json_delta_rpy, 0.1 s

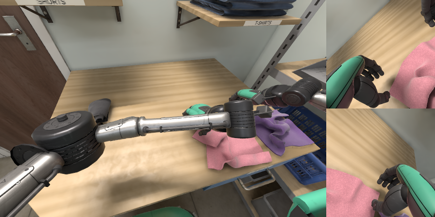R 451 -410 849, 4 0 -100, 100 3 4, 39, tips 14 20 124, 21 74 125, 4 74 125, -13 74 122, -27 76 109. L 399 -214 856, 5 0 -100, -100 -4 -5, 40, tips 15 -19 124, 21 -74 126, 4 -74 125, -13 -75 122, -27 -77 109. Base. Head -12 36. Camera 170 -19 1232, 66 -17 -73, -20 -98 4

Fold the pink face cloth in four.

{"right": {"position": {"x": 0.1, "y": -0.5, "z": -1.6}, "rotation": {"roll": 0.0, "pitch": 0.1, "yaw": 0.5}}, "left": {"position": {"x": -0.4, "y": -5.8, "z": -3.1}, "rotation": {"roll": -0.1, "pitch": -0.1, "yaw": 0.7}, "grip": 0.41}}
